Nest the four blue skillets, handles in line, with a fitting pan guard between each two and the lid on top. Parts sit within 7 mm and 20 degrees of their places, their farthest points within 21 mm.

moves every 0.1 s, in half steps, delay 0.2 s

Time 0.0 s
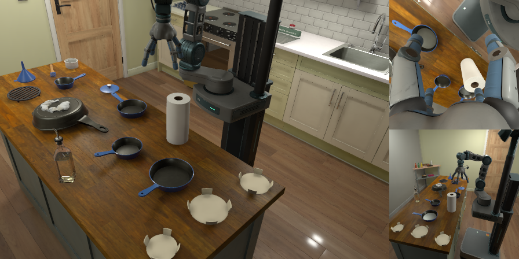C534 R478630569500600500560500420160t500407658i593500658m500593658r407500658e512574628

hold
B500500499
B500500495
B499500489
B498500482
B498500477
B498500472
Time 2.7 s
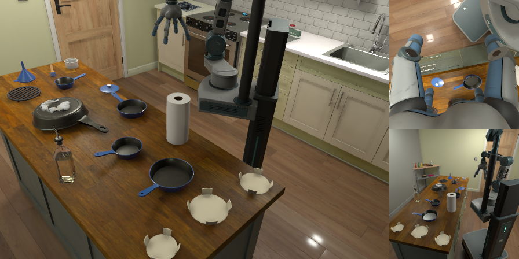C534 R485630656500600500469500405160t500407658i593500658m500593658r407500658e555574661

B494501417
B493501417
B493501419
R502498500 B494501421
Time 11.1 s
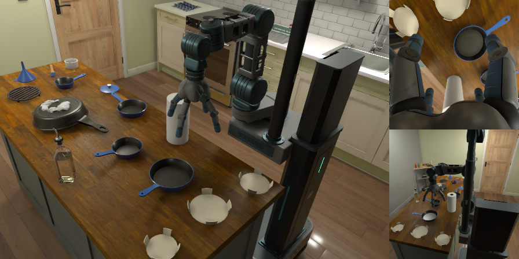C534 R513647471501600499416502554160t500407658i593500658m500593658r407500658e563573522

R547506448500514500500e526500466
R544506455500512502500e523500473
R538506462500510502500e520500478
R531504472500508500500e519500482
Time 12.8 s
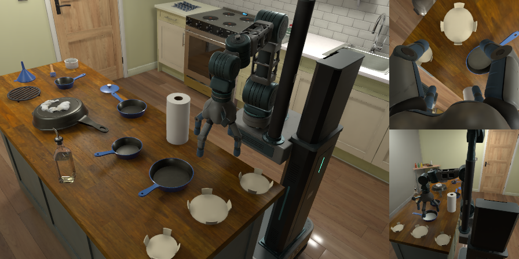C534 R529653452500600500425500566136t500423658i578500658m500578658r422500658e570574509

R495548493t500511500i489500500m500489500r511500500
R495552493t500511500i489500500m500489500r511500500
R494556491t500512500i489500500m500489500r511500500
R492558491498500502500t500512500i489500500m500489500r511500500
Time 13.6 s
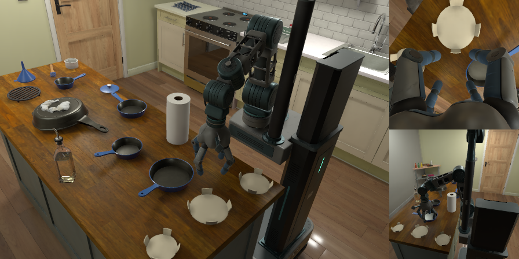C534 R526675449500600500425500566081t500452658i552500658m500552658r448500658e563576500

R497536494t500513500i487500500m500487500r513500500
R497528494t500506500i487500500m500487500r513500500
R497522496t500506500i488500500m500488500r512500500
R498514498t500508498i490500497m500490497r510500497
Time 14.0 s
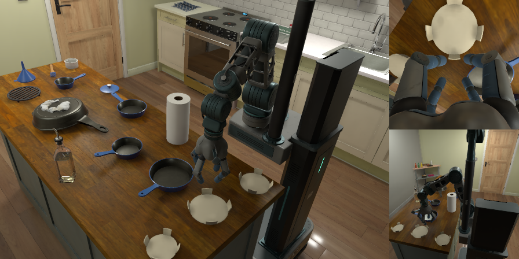C534 R525684447500600500425500566050t500468658i537500658m500537658r463500658e560579495

R498508498t500503499i496500499m500496499r504500499
hold
Rt500498501
Ri500500501m500500501r500500501
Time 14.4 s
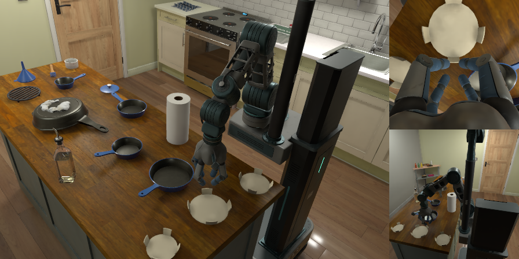C534 R525687447500600500425500566034t500474657i527500657m500527657r473500657e559579494

hold
R500502500
R502514502
R502528502
R502542500
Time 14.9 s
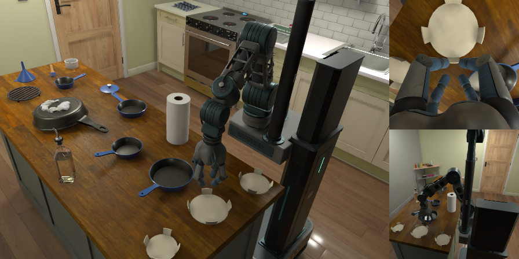C534 R525689447500600500425500566036t500472658i528500658m500528658r472500658e559580494

R500552502t500505500i495500500m500495500r505500500
R500546502
R500534500500500500500t500505500i494500500m500494500r506500500
R502518500t500505500i494500500m500494500r506500500
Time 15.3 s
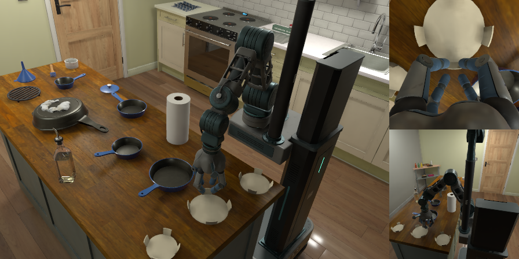C534 R525698447500600500425500566030t500476658i525500658m500525658r476500658e555583489

Rt500505500i494500500m500494500r506500500
Rt500506500i494500500m500494500r506500500
Rt500506500i494500500m500494500r506500500
Rt500506500i494500500m500494500r506500500
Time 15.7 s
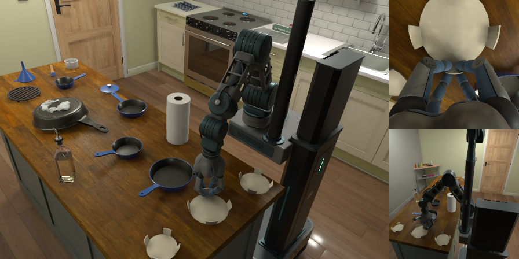C534 R525701447500600500425500566017t500482658i518500658m500518658r482500658e555584488

Rt500506500i494500500m500494500r506500500
Rt500501499i496500499m500499499r501500499
Rt500510494i485500491m500485491r515500491
Rt500519488i472500481m500472481r528500481
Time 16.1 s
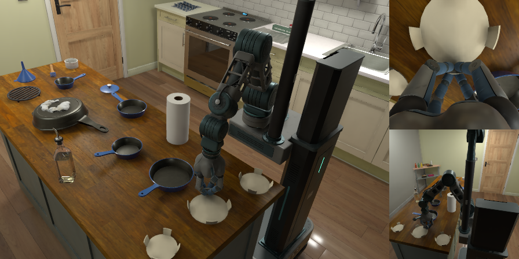C534 R525701447500600500425500566009t500486659i514500659m500514659r486500659e555583488

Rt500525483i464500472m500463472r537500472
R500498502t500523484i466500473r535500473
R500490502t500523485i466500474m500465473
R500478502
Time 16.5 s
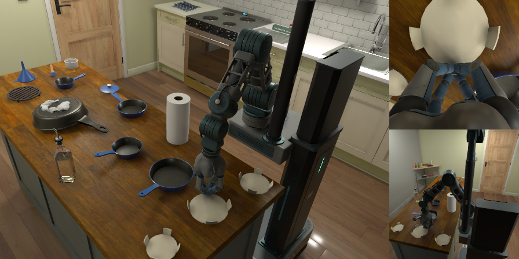C534 R525700447500600499425500566004t500489656i511500657m500512657r488500657e555583488

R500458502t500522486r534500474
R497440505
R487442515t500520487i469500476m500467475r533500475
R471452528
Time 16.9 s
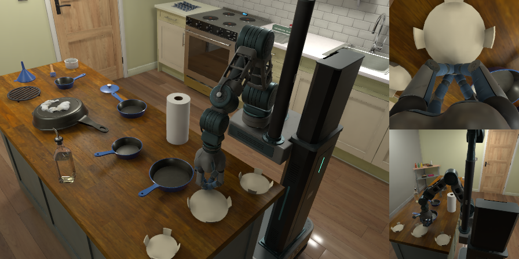C534 R525692447500600500425500566002t500490655i509500656m500511656r489500656e558580493

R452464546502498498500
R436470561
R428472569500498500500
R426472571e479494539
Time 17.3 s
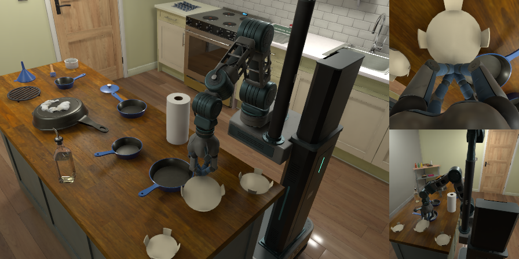C534 R515683457501600500425500566002t500490655i510500656m500511656r489500656e556578501

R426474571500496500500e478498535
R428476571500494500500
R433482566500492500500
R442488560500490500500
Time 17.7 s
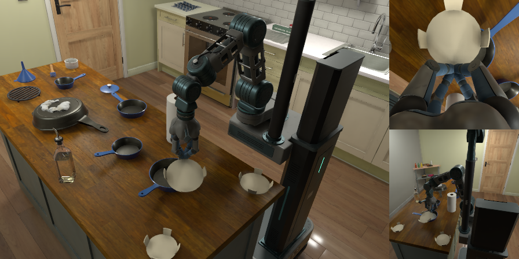C534 R499678472500600500423500563002t500490655i510500656m500511656r489500656e550577510

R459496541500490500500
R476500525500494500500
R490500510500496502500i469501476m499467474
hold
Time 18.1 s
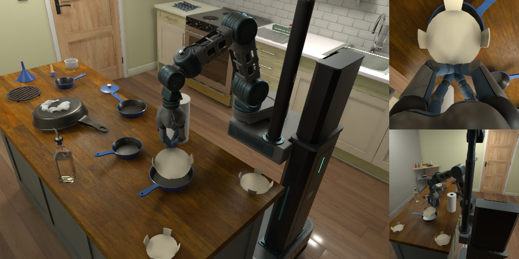C534 R490676482501600500419501558002t500490655i510500656m500511656r489500656e545578514

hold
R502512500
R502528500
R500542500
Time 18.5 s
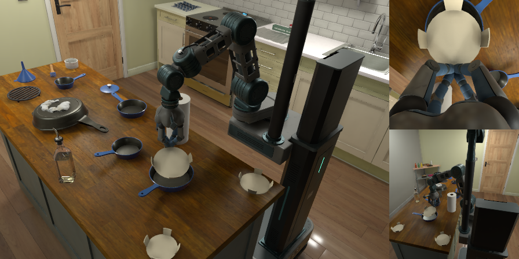C534 R490677482500600500418500558002t500490655i510500656m500511656r489500656e545578514

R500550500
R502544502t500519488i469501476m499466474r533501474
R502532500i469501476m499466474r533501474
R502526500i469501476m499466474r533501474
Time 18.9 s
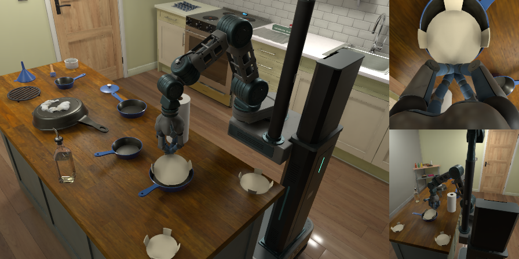C534 R490687482500600500418500558002t500490655i510500656m500511656r489500656e541580512

R500526500i469501476m499466474r533501474
R500524502i469501476m499466474r533501474
R500522502i469501476m499466474r533501474
Ri469501476m498466473r534501474
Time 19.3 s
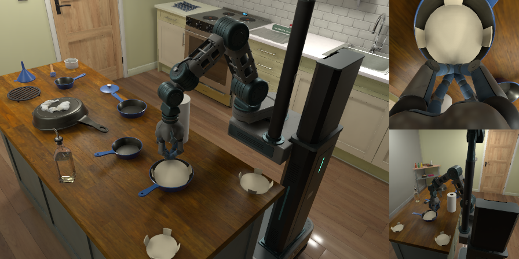C534 R490693482500600500418500558002t500490655i509500656m500511656r489500656e538582510

R500506500i469501476m498466473r534501474
R500502500502502500500i469501476m498466473r534501473
Ri469501476m498466473r534501473
Rt499519488i469501476m498466473r534501473
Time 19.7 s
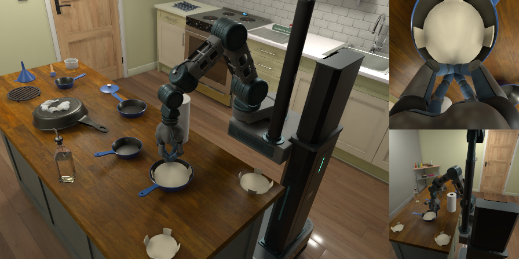C534 R490694482500600499419501558002t500490655i510500656m500511656r489500656e537582510

Rt500514491i476501483m499473481r527501481
Rt500505498i491500496m499490495r510500495
Rt500499500i501500500m500501500r499500500
Rt500497500i503500500m500503500r497500500
Rt500495500i505500500m500505500r495500500
Rt500488501i512500501m500510500r489500500
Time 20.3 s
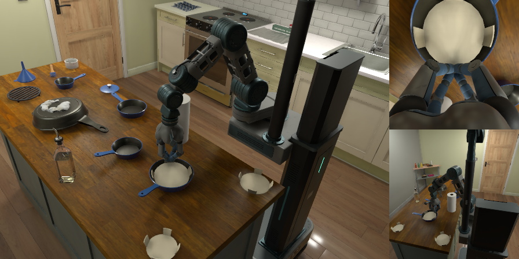C534 R490695482500600500419501558005t500489656i511500656m500513657r487500657e537582510

Rt500486502i515500501m500512500r488500500
Rt500491501i511500501m500508500r492500500
Rt500498501i504500501m500503500r497500500
R500498498i500500501r500500501
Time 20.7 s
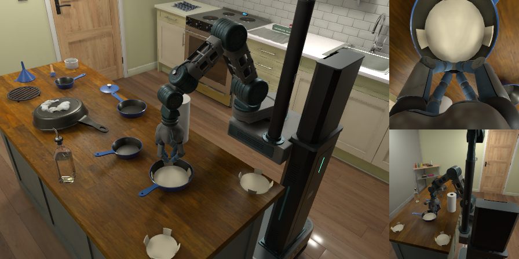C534 R490694482500600500419500558027t500477657i522500657m500523657r477500657e537582510

R502494498m500499500
R502486500i499500500
R501476504t500493500i506500500m500506500r494500500
R493462507t500481500i518500500m500518500r482500500
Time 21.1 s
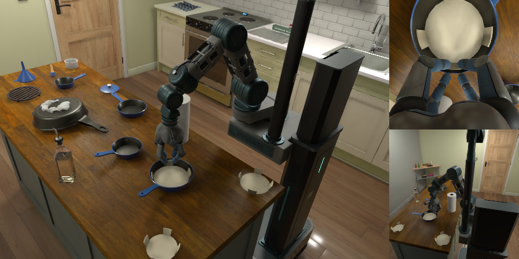C534 R490694482500600500419500558029t500476657i524500658m500524657r476500658e538582510

R484456511500504500500t500474501i529500500m500529501r471500500
R465470527500512500500t500468501i536500500m500536501r464500500
R441488544500518500500t500462500i539500500m500539500r461500500
R420498562500524500500t500461499i540500499m500540499r460500499
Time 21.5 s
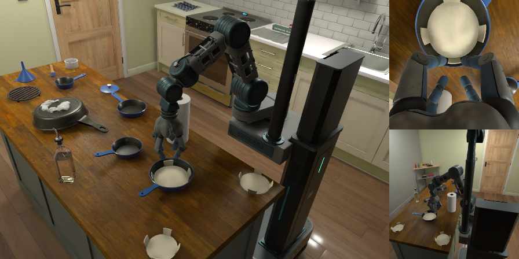C534 R488686484500600500420500560070t500455658i544500658m500544658r456500658e539580513

R410500570500528500500t500471498i527500499m500528499r472500499
R407500577500530500500i518500499m500518499r482500499
R410502584500530500500i508500499
R425502596500530502500t500498500
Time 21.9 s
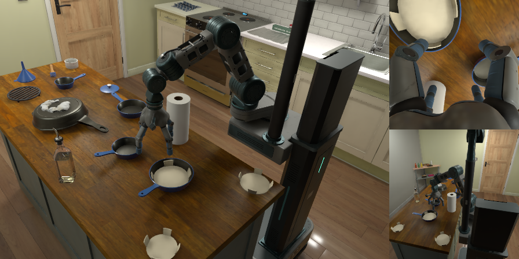C534 R470685497500600500433500574156t500411658i586500658m500587658r413500658e528585520

R441500605500528502500
R456498612500526502500
R466500619500526500500
R468500620500524500500
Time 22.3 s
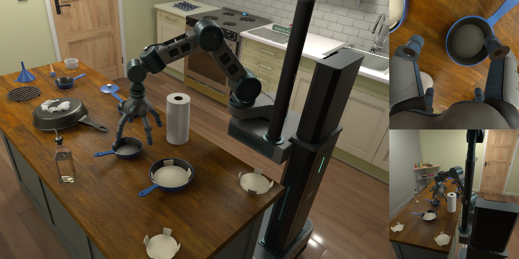C534 R455685519500600500450500587160t500408657i591500657m500592658r408500658e519589531

R468500618500524502500
R470498618500524502500
R470498618500526500500
R468500618500526500500
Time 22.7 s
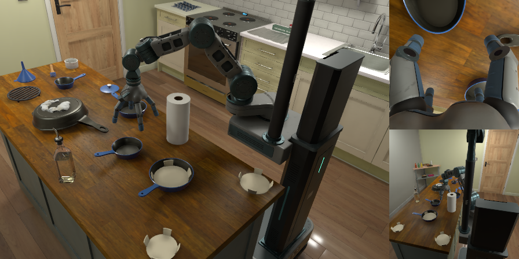C534 R448685545500600500467500595160t500408657i591500657m500592658r408500658e514592545

R469500616500524500500
R474500607500522502500
R477500592502518502500
R482500565502514500500
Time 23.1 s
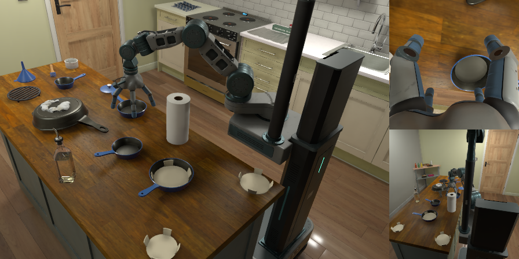C534 R442685570501600500486501599160t500408657i591500657m500592658r408500658e509599559

R489500537500508500500
R495500517
hold
hold
